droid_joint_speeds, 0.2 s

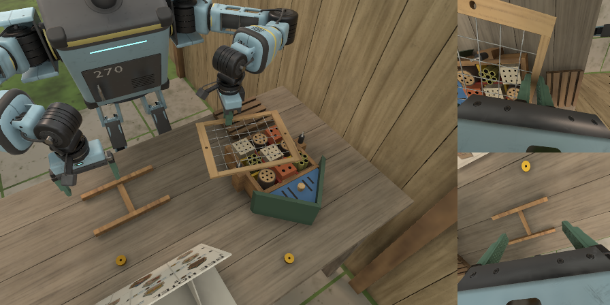R joints 128 38 -96 98 100 -90 60, 516 -183 1000, 0 0 -100, 0 -100 0, 110. L joints 119 54 -85 118 95 -96 -36, 437 239 985, 0 0 -100, -98 19 0, 13. Torso joints 413. Base. Camera 1045 -68 1651, -56 29 -77, 43 90 2

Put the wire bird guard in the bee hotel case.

[0.04, 0.01, 0.02, 0.01, 0.02, -0.03, 0.00, 0.00, 0.12, 0.28, -0.18, -0.31, -0.05, 0.09, 0.07, 1.00, -0.013, 0.000, 0.000, 0.00]
